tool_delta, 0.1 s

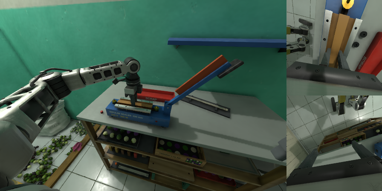R 337 208 74, 0 100 0, -93 0 38, 110. L -50 332 418, 0 100 0, 24 0 97, 23. Base. Camera 428, 0 56 83, 100 0 0

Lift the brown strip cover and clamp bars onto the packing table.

R500500500 L505505471500500498494
